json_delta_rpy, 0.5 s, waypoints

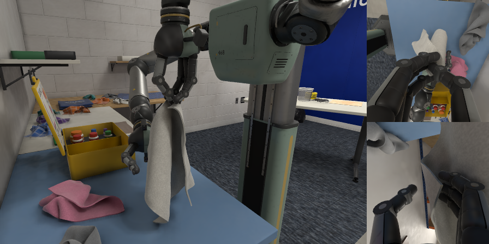R 517 140 163, 27 91 -30, -96 28 0, 38, tips 0 -29 145, 23 27 147, 0 27 147, -23 27 147. L 456 173 338, 0 1 -100, 100 1 0, 0, tips 0 10 145, 23 11 141, 0 -6 148, -23 9 142. Base. Camera 676 580 412, -49 -83 -28, -86 51 1

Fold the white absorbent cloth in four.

{"right": {"position": {"x": -0.3, "y": 0.6, "z": 0.3}, "grip": 0.15, "thumb": {"thumb_x": 0.0, "thumb_y": 9.3, "thumb_z": 0.0}, "index": {"index_x": 0.0, "index_y": -11.4, "index_z": 0.0}, "middle": {"middle_x": 0.0, "middle_y": -11.5, "middle_z": 0.0}, "ring": {"ring_x": 0.0, "ring_y": -11.4, "ring_z": 0.0}}, "left": {"position": {"x": 0.0, "y": -0.4, "z": 0.1}, "rotation": {"roll": -0.1, "pitch": 0.2, "yaw": 0.7}, "thumb": {"thumb_x": 0.0, "thumb_y": -19.7, "thumb_z": -11.1}, "index": {"index_x": 0.0, "index_y": -0.4, "index_z": 0.2}, "middle": {"middle_x": 0.0, "middle_y": 17.6, "middle_z": -7.3}, "ring": {"ring_x": 0.0, "ring_y": 0.9, "ring_z": -0.1}}, "base": {"forward": -0.1, "left": -0.2, "turn_left": 0.0}}
